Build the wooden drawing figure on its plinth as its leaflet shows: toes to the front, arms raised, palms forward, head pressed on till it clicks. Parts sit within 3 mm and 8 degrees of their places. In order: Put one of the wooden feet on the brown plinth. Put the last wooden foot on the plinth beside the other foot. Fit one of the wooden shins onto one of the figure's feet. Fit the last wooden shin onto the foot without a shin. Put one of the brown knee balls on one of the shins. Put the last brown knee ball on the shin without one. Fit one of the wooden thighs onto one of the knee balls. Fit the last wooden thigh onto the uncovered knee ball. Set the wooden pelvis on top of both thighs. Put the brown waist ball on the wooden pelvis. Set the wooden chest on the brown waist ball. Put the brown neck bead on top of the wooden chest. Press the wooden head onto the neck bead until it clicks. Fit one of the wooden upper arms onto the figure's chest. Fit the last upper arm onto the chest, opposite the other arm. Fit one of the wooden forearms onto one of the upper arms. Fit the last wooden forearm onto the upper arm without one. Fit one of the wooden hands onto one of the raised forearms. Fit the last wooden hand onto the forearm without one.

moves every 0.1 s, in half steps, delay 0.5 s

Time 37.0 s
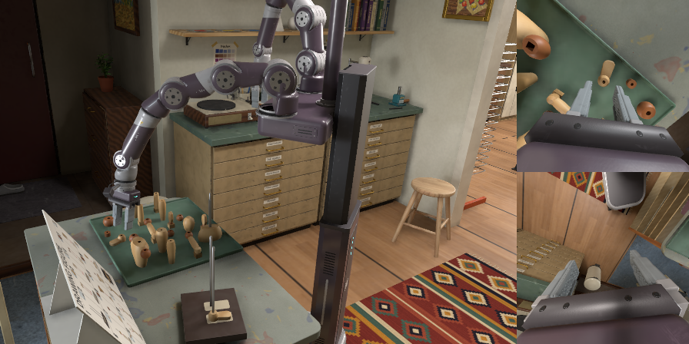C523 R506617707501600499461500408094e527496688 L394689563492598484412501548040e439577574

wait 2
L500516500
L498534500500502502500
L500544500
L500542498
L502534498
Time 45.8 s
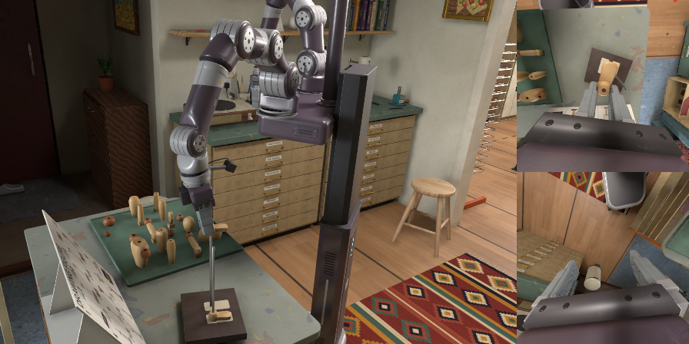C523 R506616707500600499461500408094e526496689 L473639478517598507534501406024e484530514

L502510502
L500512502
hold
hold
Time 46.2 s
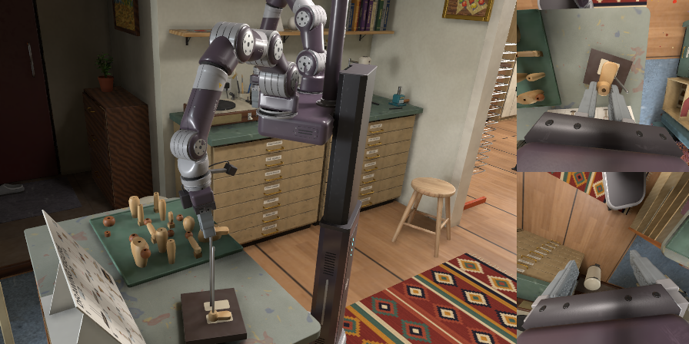C523 R506616707501600499461500408094e526496689 L474641478518598507533501406024e484532514

hold
L502516502497500505500
L502530502495500509500
L502532502494500515500
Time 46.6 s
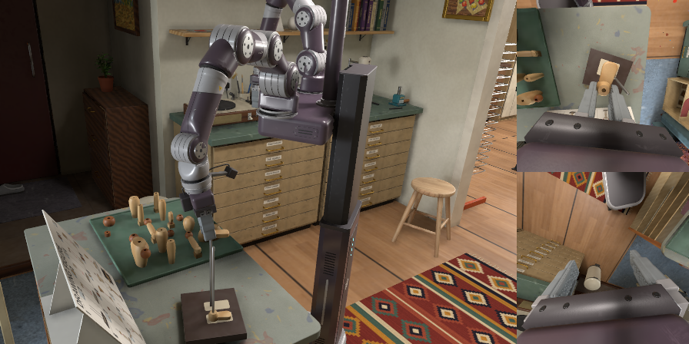C523 R506616707500600499461500408094e526496689 L474643478518598507533501406024e484533513

L500524502493500521500
L500516502492498524500
L500512502492500524500
L500510502492500524500
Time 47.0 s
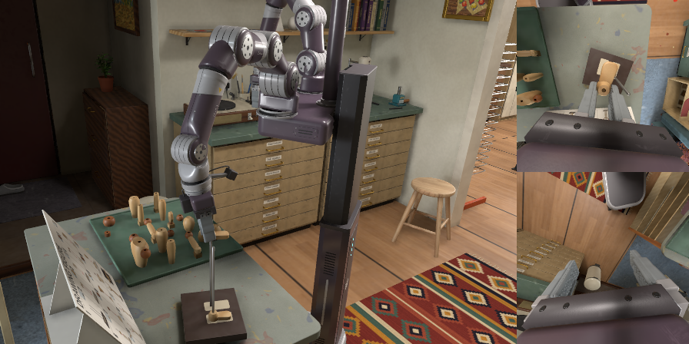C523 R506616707500600499461500408094e526496689 L474644478517598507533501406024e484534513

L500508502493500521500
L500508502493500521500e526494496
L500508502493500521500e524498496
Re502498498 L501508504492500522500e529504505
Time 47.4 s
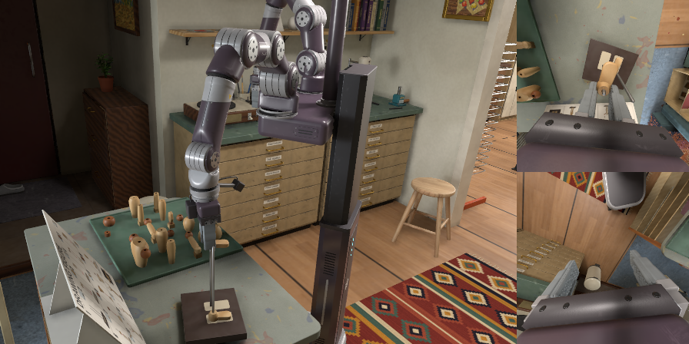C523 R506616707500600499461500408094e526496689 L474650478503600502534501406024e487534512

Re502498498 L503506504492500522500e533512517
L503506504493500521500
L503506504493500521500
L502508502492500522500
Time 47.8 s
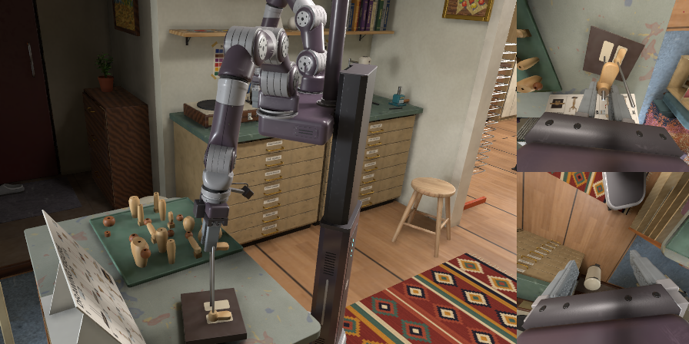C523 R506616707500600499461500408094e526496689 L473651478487599496534501406025e493533511

L502510502492500522500
L503512504493500521500
L503514504493500521500
L503514504491500520500
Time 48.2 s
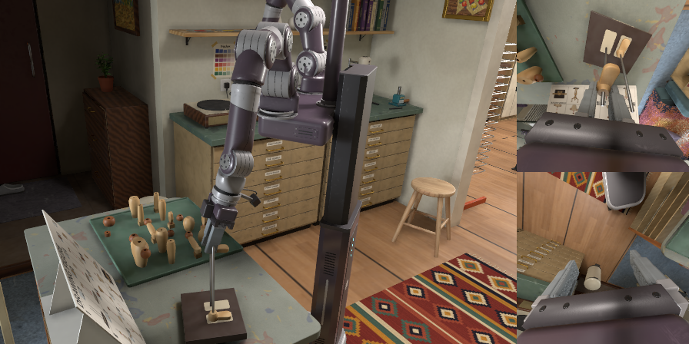C523 R506616707500600499461500408094e526496689 L473652478471595490534501406025e499536513

L503516504493500519500
L503534504496500515500
L503556504
L500566502498500502500
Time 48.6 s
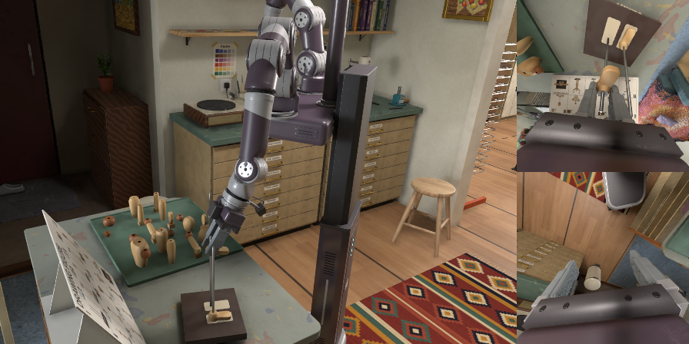C523 R506616707500600499461500408094e526496689 L473654478457589485534501406025e505542518

L500570502
L500570502
L501570504
L500570502
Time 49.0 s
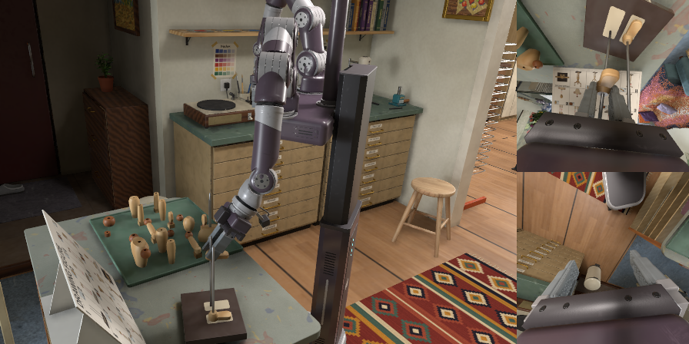C523 R506616707500600499461500408094e526496689 L473658478444580481534501406025e510550519

L500570502
L500568502
L500566502
L500554502
